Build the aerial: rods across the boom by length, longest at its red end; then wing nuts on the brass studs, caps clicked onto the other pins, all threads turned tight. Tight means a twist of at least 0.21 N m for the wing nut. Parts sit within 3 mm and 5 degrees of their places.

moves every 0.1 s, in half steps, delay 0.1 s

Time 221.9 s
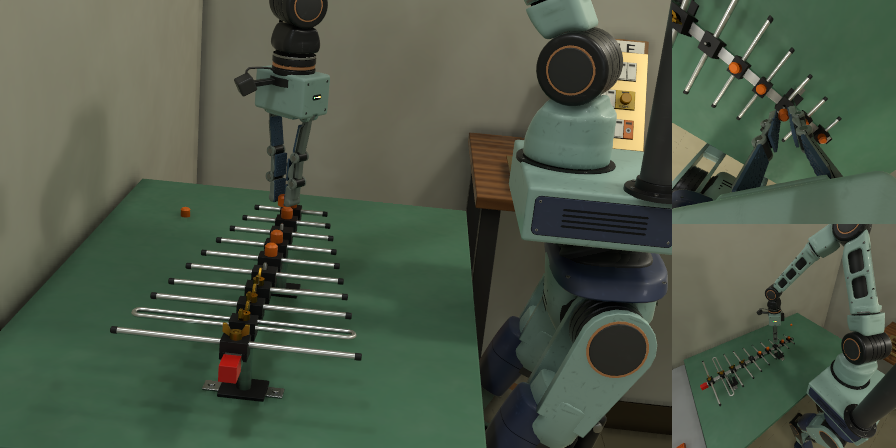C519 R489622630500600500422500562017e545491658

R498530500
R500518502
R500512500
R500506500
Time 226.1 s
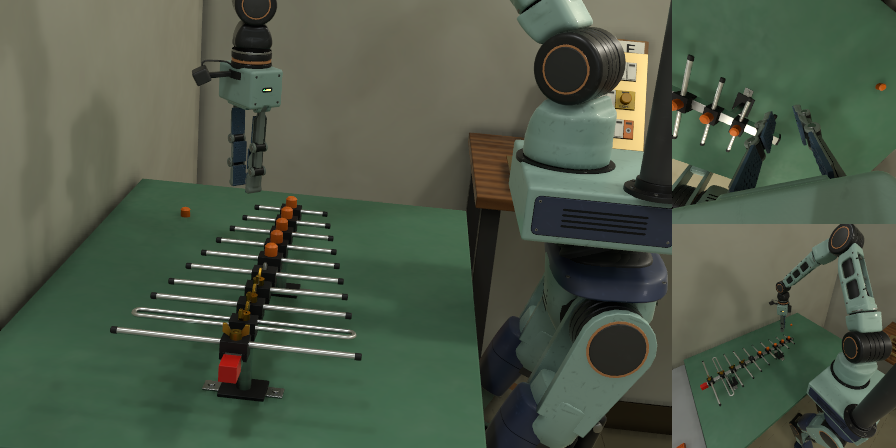C519 R468627667501600499441501581034e538503674

R439536605500522502500
R439538605500522502500
R441540605502522502500
R441540603502520502500
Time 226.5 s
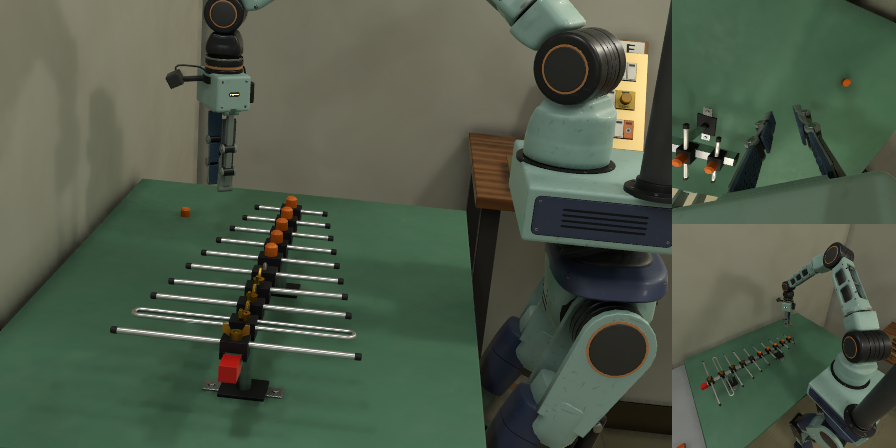C519 R455635691501600499455501590034e529519683

R441540603502520502500
R444538598503520503500
R447534583503518503500
R460526562502514502500
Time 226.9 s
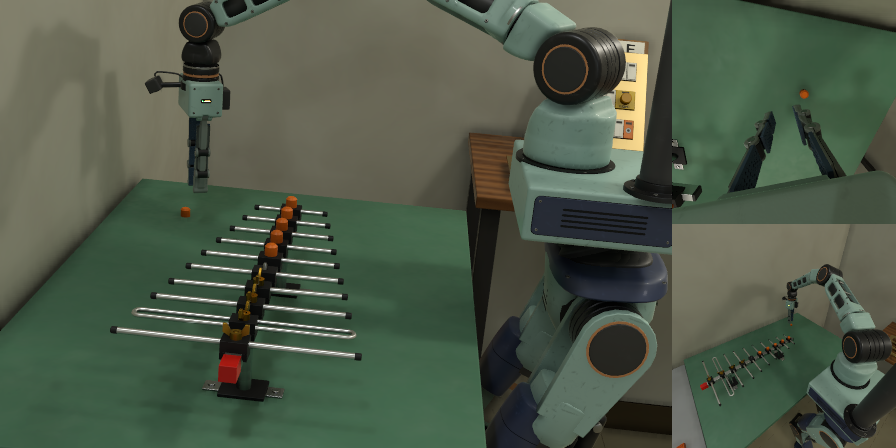C519 R443643712501600499469501595034e521541687

R474518539500508502500
R485508518
hold
R498500498502500502500
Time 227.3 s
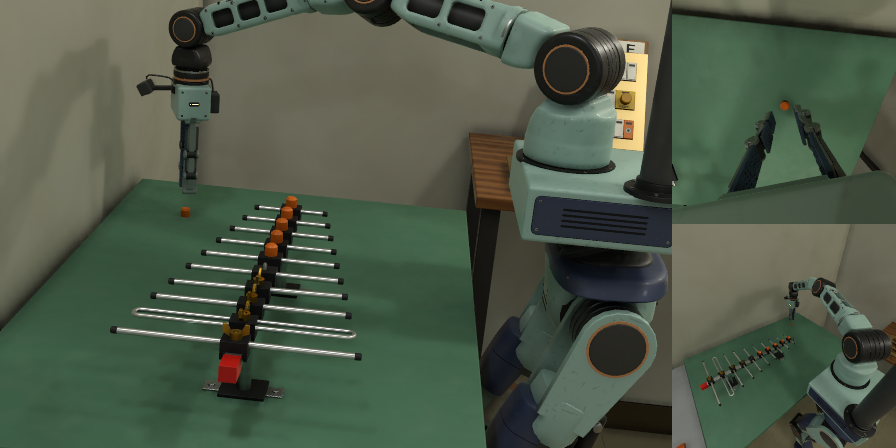C519 R440646717500600499473501596034e518550687

hold
R500498500
R500504500
R498530502
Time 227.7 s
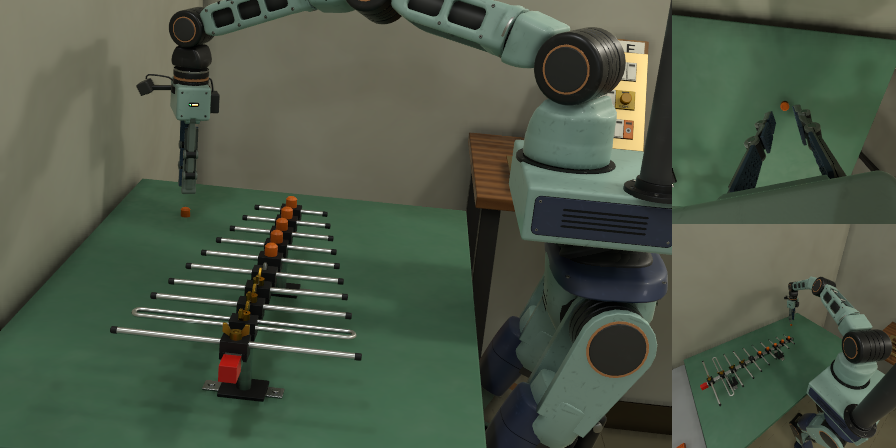C519 R440646717500600500473500596034e519549687

R498556502
R498558500
R498544500
R500524500
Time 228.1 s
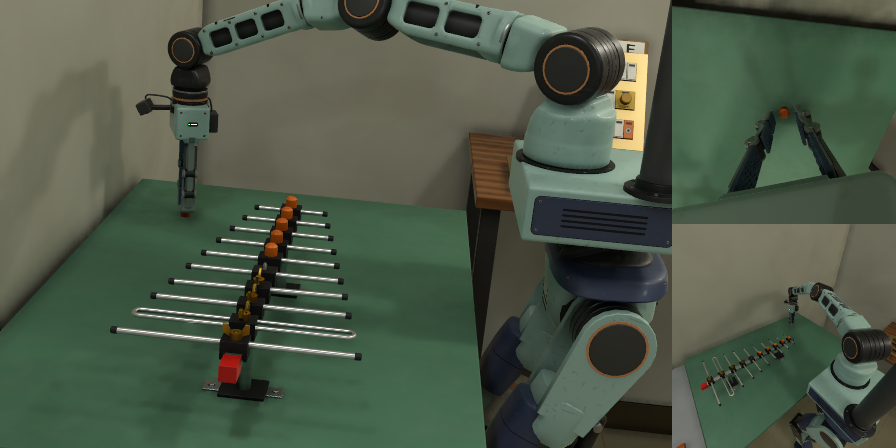C519 R439657718500600500473500596034e517558687

hold
hold
hold
R500500500500500500466
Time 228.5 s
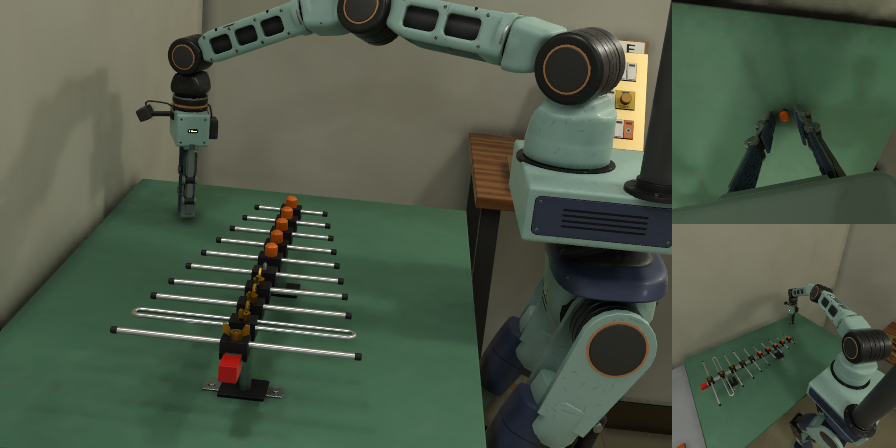C519 R440658718500600500473500596034e517558687

hold
hold
hold
hold
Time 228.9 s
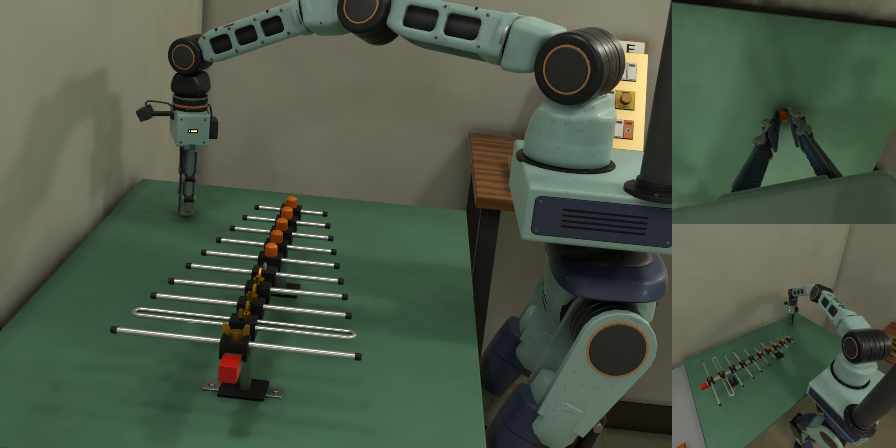C519 R440658718500600500473500596017e517558687

hold
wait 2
R505476485
R513452464
R525438435e522394499
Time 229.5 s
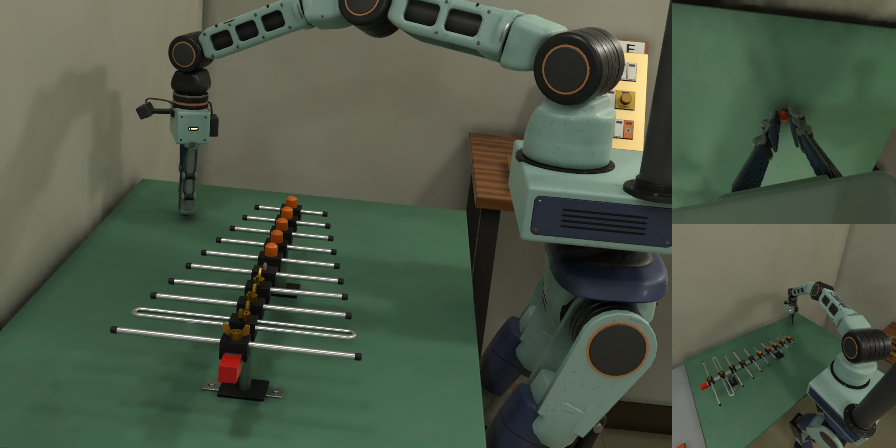C519 R441653714499600500473499596017e518549687

R535442408
R538448395
R541454389498502498500
R541462389497502497500
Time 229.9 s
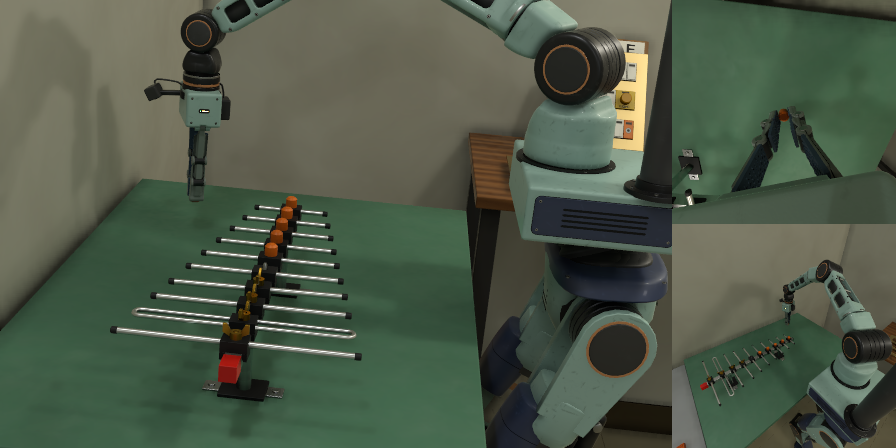C519 R448641692499600501473499596017e524525682

R541466387
R541468387
R541468387
R541470387
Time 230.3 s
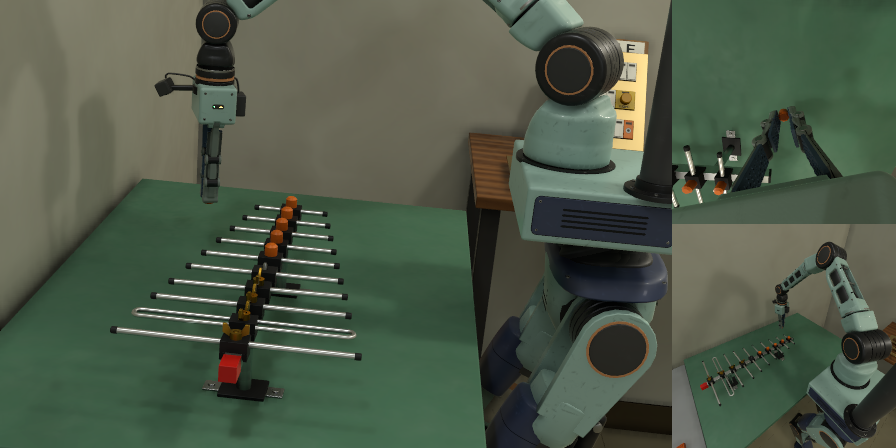C519 R457633668499600501473499596017e529511670

R540472385
R540474385
R540474383e518466451
R540476383e518470453
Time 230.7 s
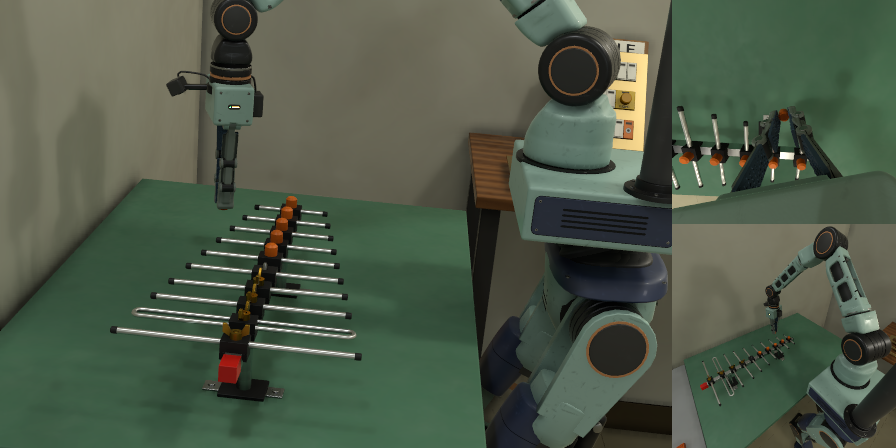C519 R466627642499600501473499596017e533501658

R540478385
R540478385
R540478385
R540480385
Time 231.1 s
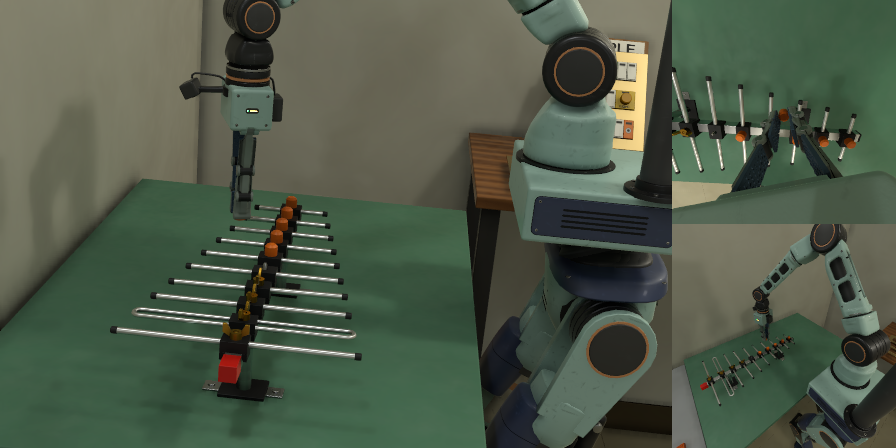C519 R475622617500600501473499596017e536496646

R541482387
R536486394
R532488405
R523492427
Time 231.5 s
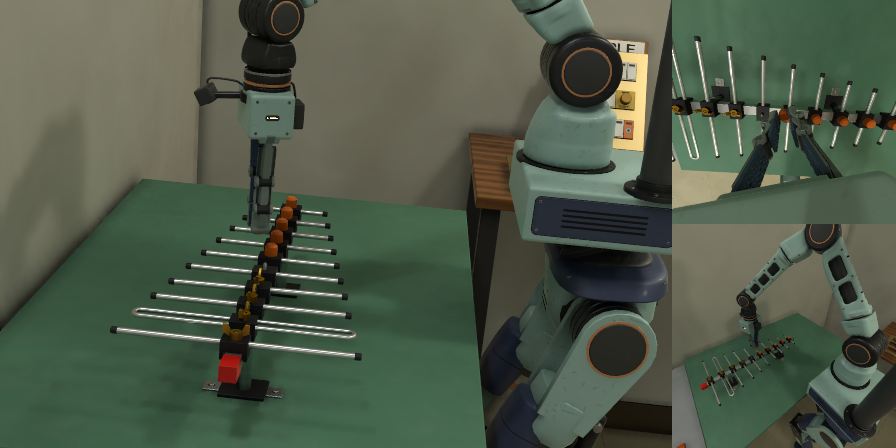C519 R483619594500600501473499596017e539494635

R515496456498500500500
R508500480
hold
hold
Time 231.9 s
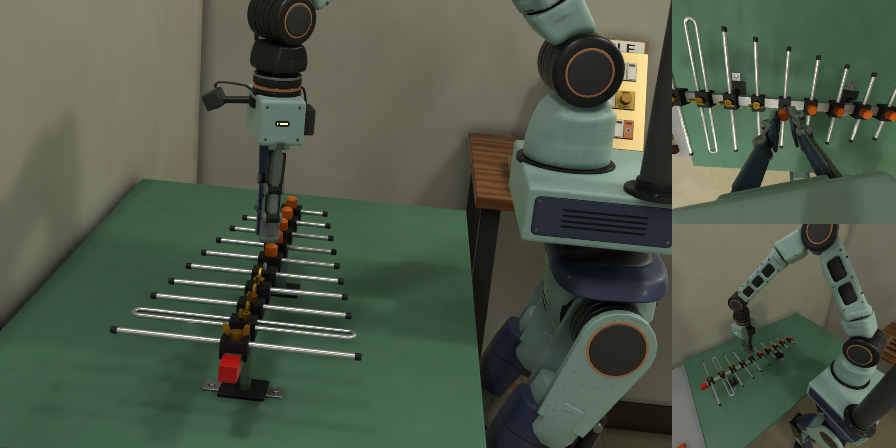C519 R485619588500600500473500596017e539494632

hold
hold
R500522502
R501542504
R500544502
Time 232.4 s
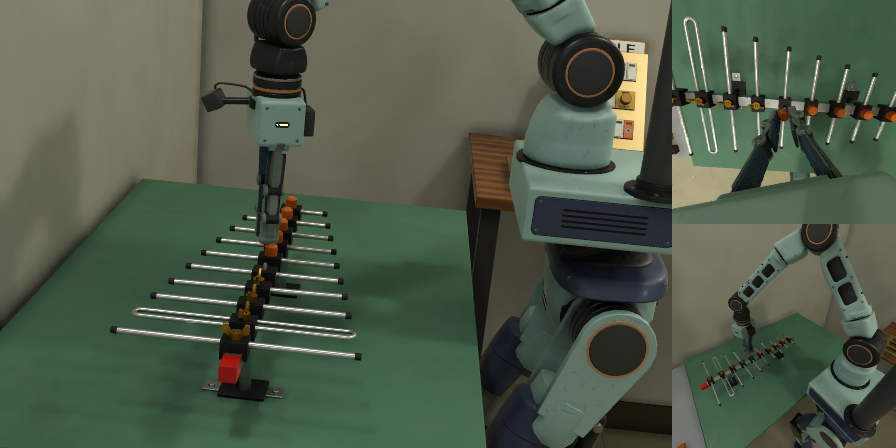C519 R485622588500600500473500596017e537496632

R500532500
R500520500
R498512500
hold
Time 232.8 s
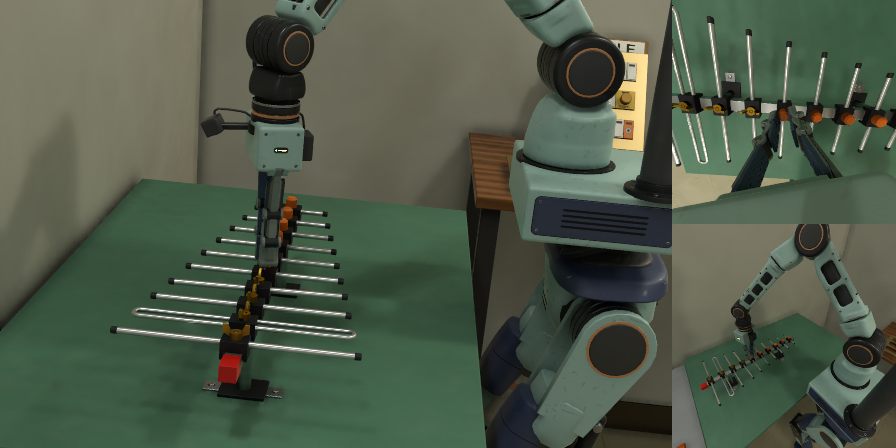C519 R485628588500600500473500596017e534498631

R500502500
hold
hold
R500500500500500500510
hold
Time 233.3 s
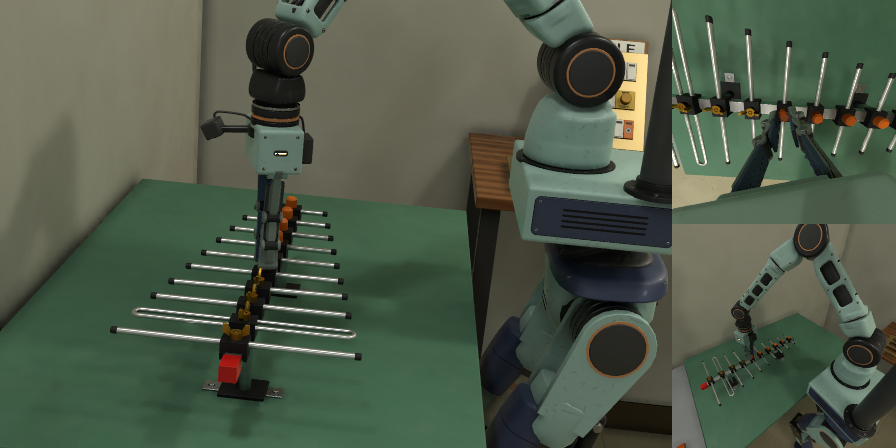C519 R485628588500600500473500596018e534498631

hold
hold
R500494500
R500482500e505494511
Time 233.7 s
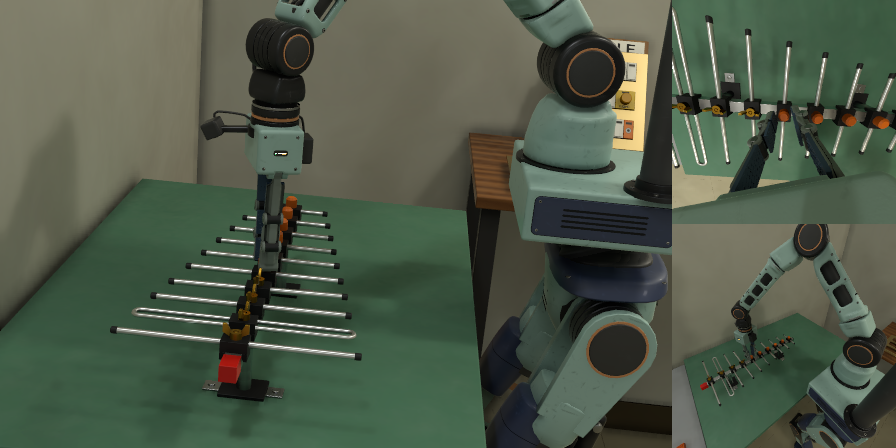C519 R485628588500600500473500596027e534498631

R500478500500500500473
hold
hold
hold
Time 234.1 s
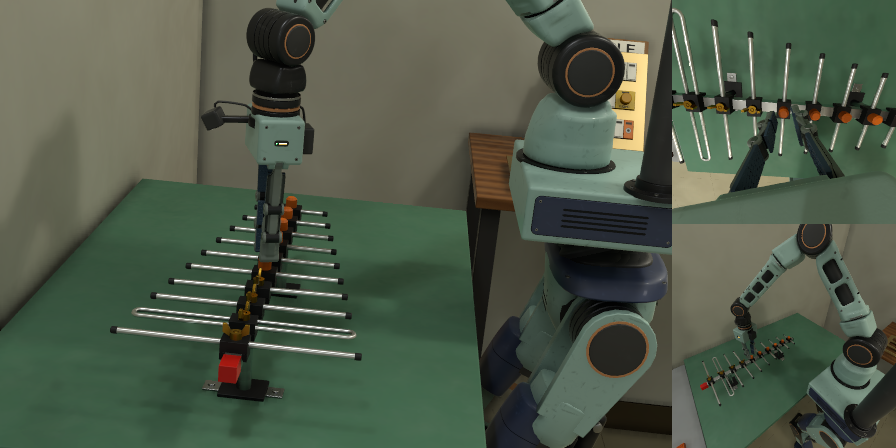C519 R485625588500600500473500596027e535497632

hold
hold
hold
hold
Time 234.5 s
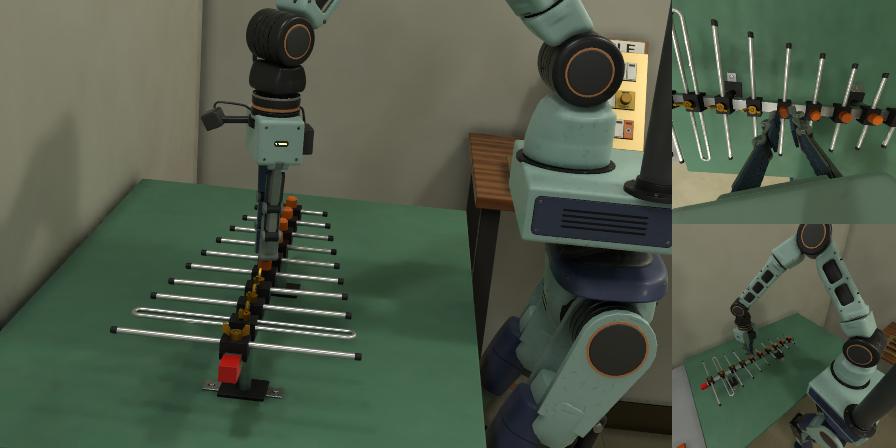C519 R485625588500600500473500596004e535497632

hold
hold
R500502500
R500508500
R500512500
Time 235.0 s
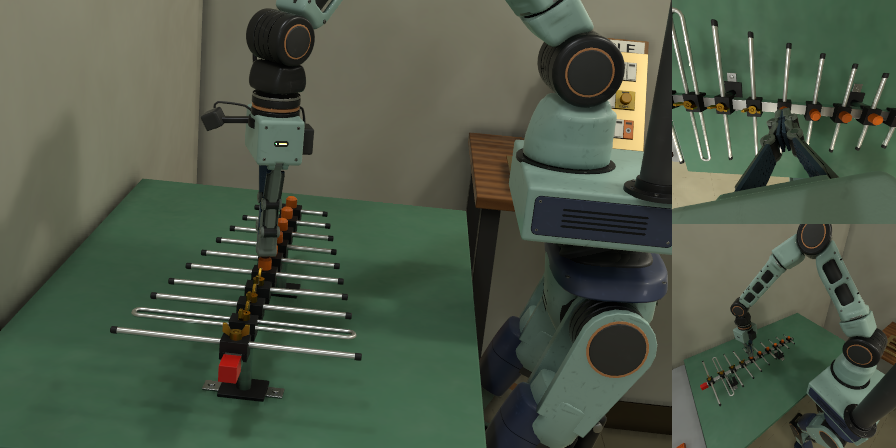C519 R485626588500600500473500596000e535497632

hold
hold
R500512500
R500520500
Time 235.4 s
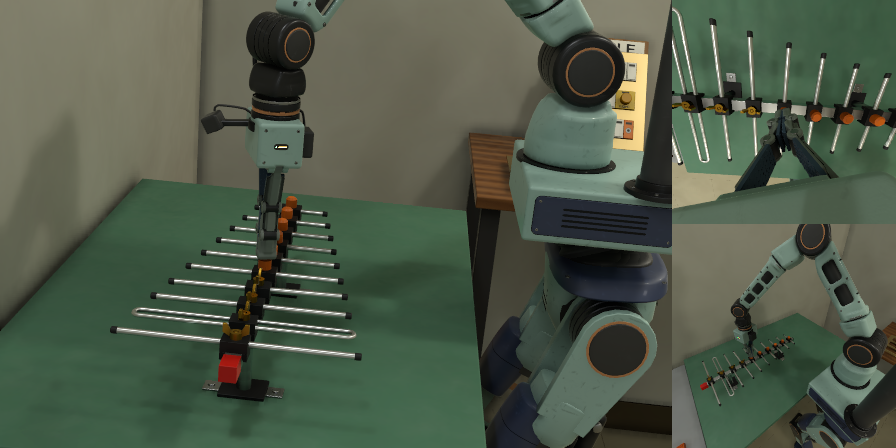C519 R485626588500600500473500596000e535497632

R500528500
R500532500
R498532500
hold
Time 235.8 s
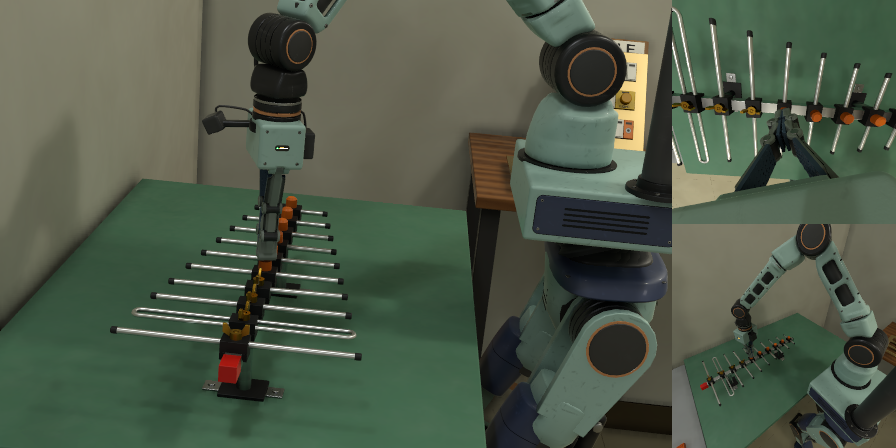C519 R485627588499600500473500596000e534498632

hold
R498512500
R498490500500500498540
R500466500500500500540
R506440501500500500540
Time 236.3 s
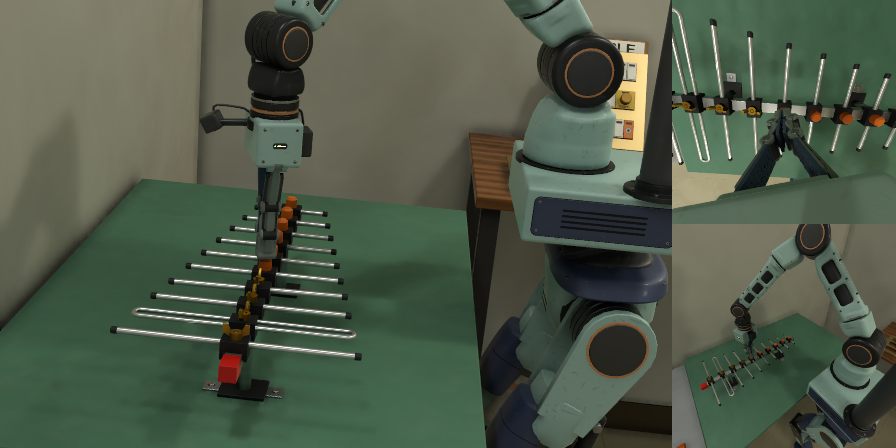C519 R485624588500600500473500596009e536496632

R516420499500500500540
R526410496500500500540
R536416496500500500540
R538430498500500500540
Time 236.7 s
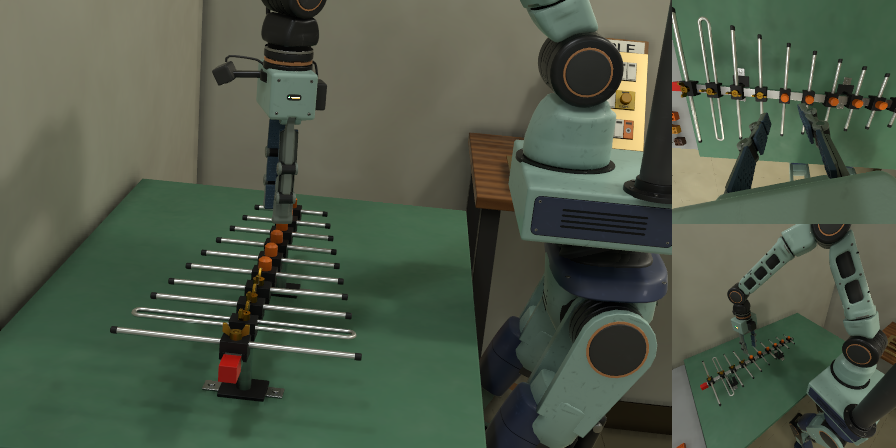C519 R490605588499600500473500596065e549487635

R530452497
R520472498502500498500
R508486498
R502496500
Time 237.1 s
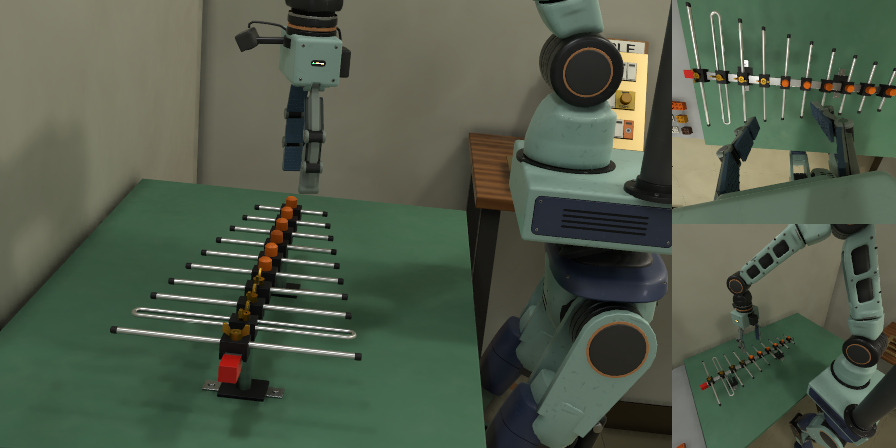C519 R495598587500600500473500596090e555484635

hold
R500502500
hold
hold
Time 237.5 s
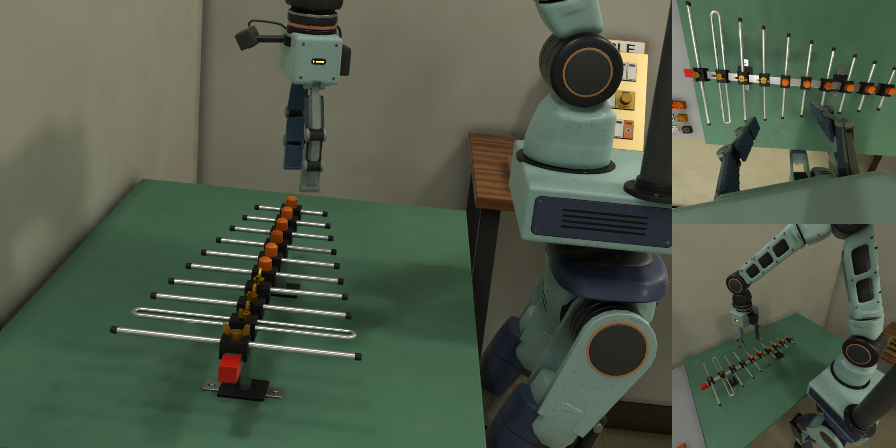C519 R495598587500600500473500596090e555484635

hold
hold
hold
hold
